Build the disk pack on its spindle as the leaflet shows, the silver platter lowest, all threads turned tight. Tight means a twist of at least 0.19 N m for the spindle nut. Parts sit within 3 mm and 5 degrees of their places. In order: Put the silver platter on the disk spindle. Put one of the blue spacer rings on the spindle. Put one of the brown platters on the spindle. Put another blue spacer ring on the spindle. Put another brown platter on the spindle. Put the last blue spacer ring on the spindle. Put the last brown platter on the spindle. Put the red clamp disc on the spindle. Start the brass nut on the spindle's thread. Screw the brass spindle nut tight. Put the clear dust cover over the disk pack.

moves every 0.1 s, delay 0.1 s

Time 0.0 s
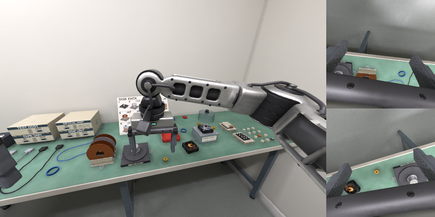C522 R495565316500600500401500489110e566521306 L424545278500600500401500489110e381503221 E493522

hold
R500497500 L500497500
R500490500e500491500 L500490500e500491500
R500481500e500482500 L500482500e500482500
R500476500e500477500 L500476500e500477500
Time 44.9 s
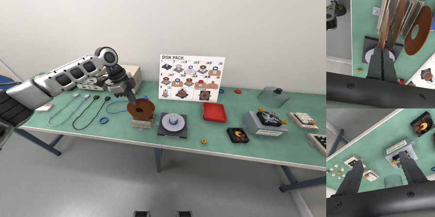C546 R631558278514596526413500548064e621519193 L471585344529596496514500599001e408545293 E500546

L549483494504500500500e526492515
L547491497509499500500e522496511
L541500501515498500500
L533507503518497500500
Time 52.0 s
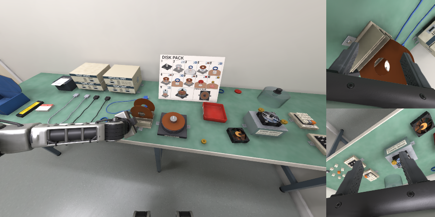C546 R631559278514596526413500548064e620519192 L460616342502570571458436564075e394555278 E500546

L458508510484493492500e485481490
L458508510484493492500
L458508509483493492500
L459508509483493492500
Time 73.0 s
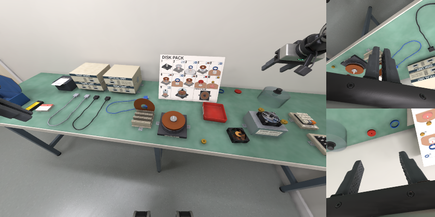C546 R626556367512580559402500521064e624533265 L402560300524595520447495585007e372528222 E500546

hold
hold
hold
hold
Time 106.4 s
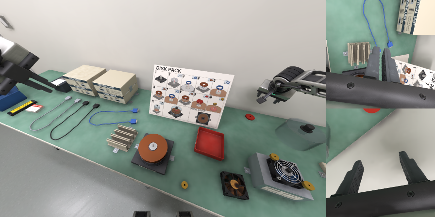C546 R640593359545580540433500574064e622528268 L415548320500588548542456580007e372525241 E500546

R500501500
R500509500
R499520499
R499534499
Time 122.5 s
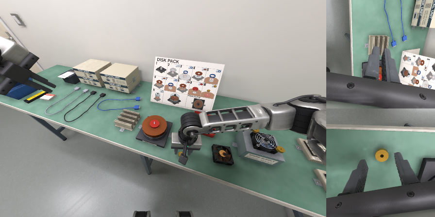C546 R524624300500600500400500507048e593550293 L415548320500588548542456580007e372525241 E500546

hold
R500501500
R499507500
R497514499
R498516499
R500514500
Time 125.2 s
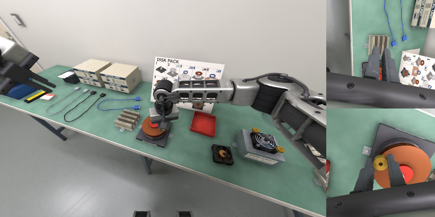C546 R501606323500600499403500476024e572541303 L415548320500588548542456580007e372525241 E500546

R477484524501490500500
R483490517500493501500
R490502511
R495511506501498500500
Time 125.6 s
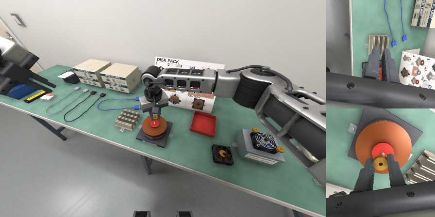C546 R492601333500600500407500463024e559538305 L415548320500588548542456580007e372525241 E500546

R498510503
R499504501
hold
hold
hold
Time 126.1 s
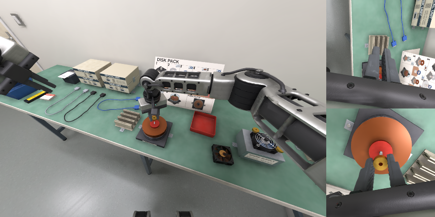C546 R491604334500600501407500462024e557539305 L415548320500588548542456580007e372525241 E500546

R500502500
R500504500
R500505500
R500505500
R499505500
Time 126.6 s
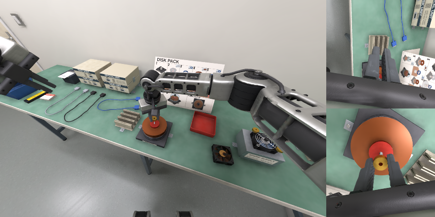C546 R491605334500600501407500462024e557540305 L415548320500588548542456580007e372525241 E500546

R499505500
R500505500
R500505500
R500505500
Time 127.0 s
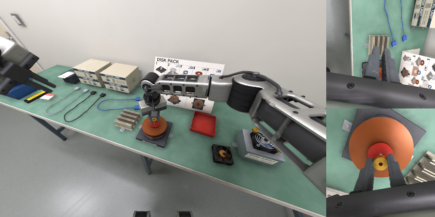C546 R491608334500600500407500462024e556541305 L415548320500588548542456580007e372525241 E500546

R500505500
R501505500
R501505500
R500506500
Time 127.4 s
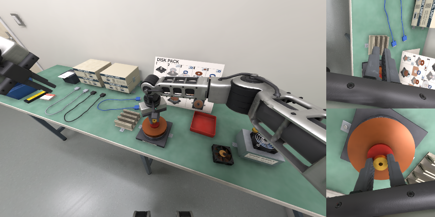C546 R491610334500600500407500462024e556542304 L415548320500588548542456580007e372525241 E500546

R500505500
R501503500
R500500500
hold
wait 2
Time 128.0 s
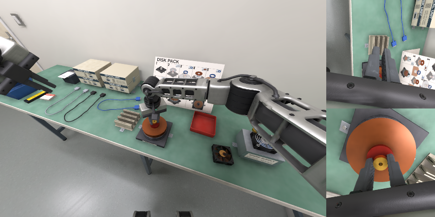C546 R491611334500600500407500462024e556543304 L415548320500588548542456580007e372525241 E500546

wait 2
R500500501499523499500
R500500501499545499500
R500500501500555499500
R501500501501556500500
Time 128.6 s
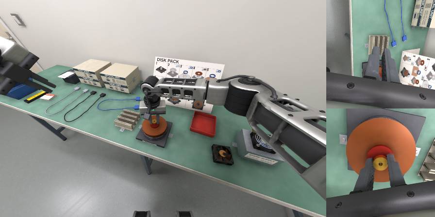C546 R491611334500600499400500503024e555544304 L415548320500588548542456580007e372525241 E500546

R501500501501556500500
R501500501501556499500
R501500501500557499500
R501500501500557500500
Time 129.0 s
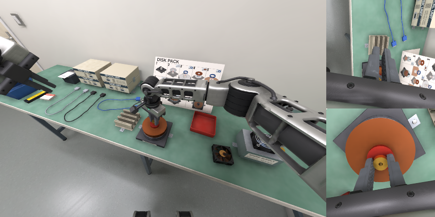C546 R491611334500600500434501575024e555545304 L415548320500588548542456580007e372525241 E500546

R501500501500556500500
R501500501500556499500
R501500501501556499500
R501500500501556499500
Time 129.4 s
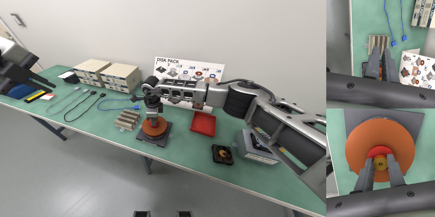C546 R491611334500600499510501599024e555546303 L415548320500588548542456580007e372525241 E500546

R501500500500556500500
R501500500500556500500
R501500500500556499500
R501500500500557499500e500509497
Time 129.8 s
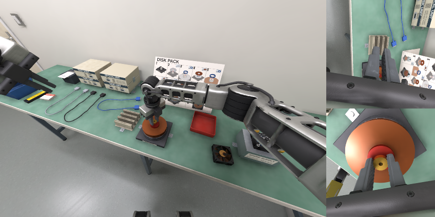C546 R491611334500600500579500561023e556548303 L415548320500588548542456580007e372525241 E500546

R501500500500557499500
R501500500501556499500
R501500500501556499500
R501500500500556500500
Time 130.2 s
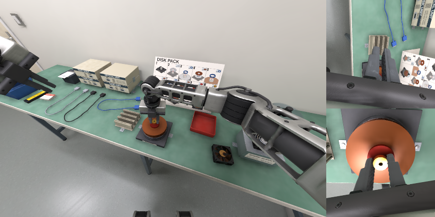C546 R491611334500600500599500483023e555551302 L415548320500588548542456580007e372525241 E500546

R500500500500556500500
R500500500500556499500
R500500500500556499500
R500500500500556500500
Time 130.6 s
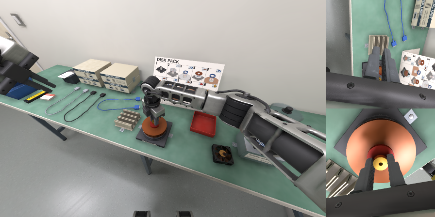C546 R491611334500600500555499416023e555554301 L415548320500588548542456580007e372525241 E500546

R500500500500556500500
R500500500500553500500
R500500500500534500500
hold
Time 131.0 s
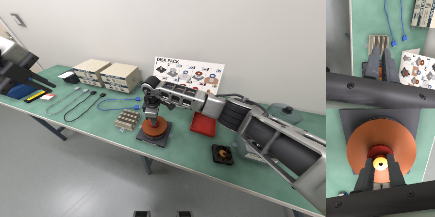C546 R491611334500600499481500402023e555557300 L415548320500588548542456580007e372525241 E500546

hold
hold
R500500501500500500510
hold
hold
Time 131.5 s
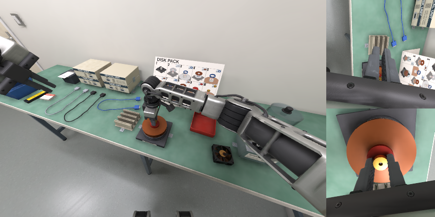C546 R491611334500600499477500403031e554557300 L415548320500588548542456580007e372525241 E500546

hold
R500500499500488500500
R500500499500466500500
R500501500500449500500
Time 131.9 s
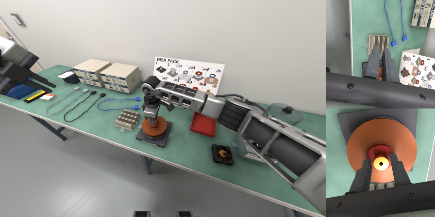C546 R491611334500600499483500401033e554557300 L415548320500588548542456580007e372525241 E500546

R500501500500443500500
R500500500500443500500
R500499500500443500500
R500500500500443500500
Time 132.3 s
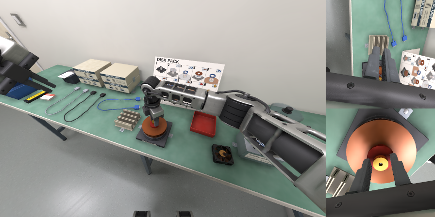C546 R491611334500600500557500418033e555554301 L415548320500588548542456580007e372525241 E500546

R500500500499443500500
R500500500499443500500
R500500500500443500500
R500500500500443501500
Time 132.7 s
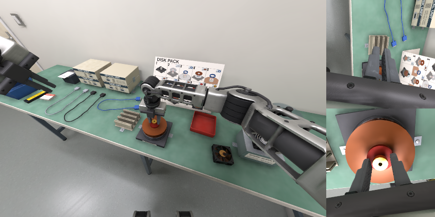C546 R491611334501600499599499488033e555551302 L415548320500588548542456580007e372525241 E500546

R500500500500443501500
R500500500500443500500
R500500500500443500500
R500499500499443500500
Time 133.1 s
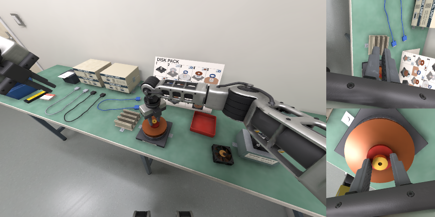C546 R491611334500600500576500565033e556548303 L415548320500588548542456580007e372525241 E500546

R500500500499443500500
R500500500500443500500
R500500500500443500500
R500500501500443500500
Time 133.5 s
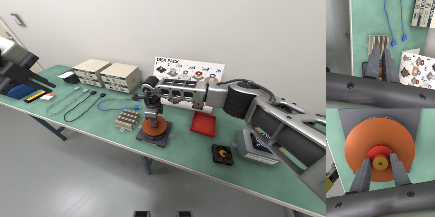C546 R491611334501600500503500600033e555546304 L415548320500588548542456580007e372525241 E500546

R500500500499443501500
R500500500499443500500
R500500500500443500500
R499500500500443500500
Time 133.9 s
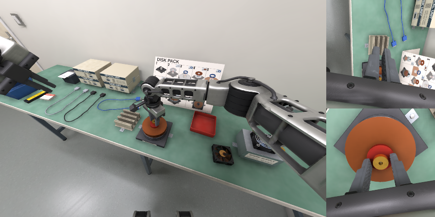C546 R491611334501600499428501569033e555544304 L415548320500588548542456580007e372525241 E500546

R500500500500443500500
R500500500500443500500
R500500500499443500500
R500500500499443500500
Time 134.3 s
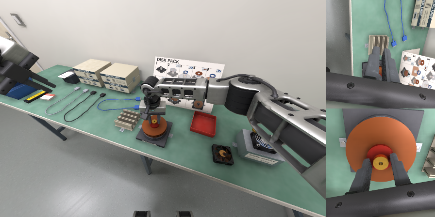C546 R491611334501600500400501493033e555543304 L415548320500588548542456580007e372525241 E500546

R500500500499443500500
R500500500500456500500
R500500500500478500500
hold
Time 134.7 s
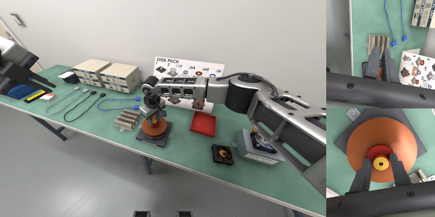C546 R491611334501600500433500426033e555542304 L415548320500588548542456580007e372525241 E500546

hold
R500500500500500500467
hold
hold
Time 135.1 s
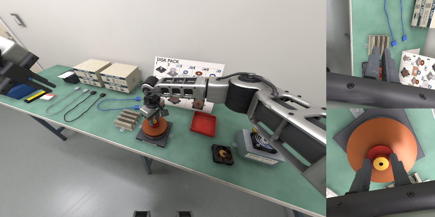C546 R491611334501600499437500422025e555542304 L415548320500588548542456580007e372525241 E500546

hold
R500500501500513500500
R500500501500535500500
R500500501501551500500
